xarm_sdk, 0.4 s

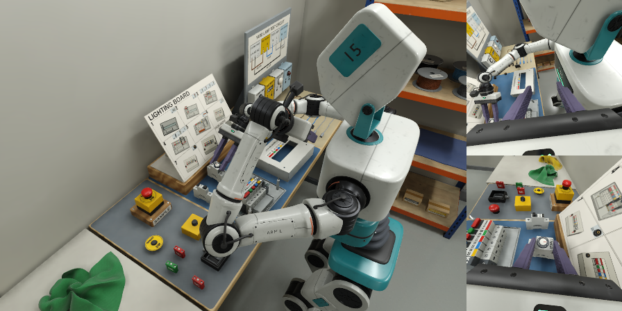R 569 62 88, 13 73 -67, 99 -17 0, 44. L 226 94 400, -7 -75 -65, -100 9 0, 66. Base. Camera -5 799 926, 43 -63 -65, -84 -54 -2
right.set_servo_cartesian([569.4, 62.0, 87.9, -179.8, -47.7, 79.9])
right.set_gripper_position(293)
left.set_servo_cartesian([226.5, 94.3, 399.6, 179.7, -49.2, -95.2])
left.set_gripper_position(439)
base.move(0.0, 0.0, 0.0)

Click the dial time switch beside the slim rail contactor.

right.set_servo_cartesian([539.3, -12.4, 107.4, -180.5, -48.0, 81.7])
right.set_gripper_position(227)
left.set_servo_cartesian([226.2, 94.1, 399.6, 179.8, -49.1, -95.2])
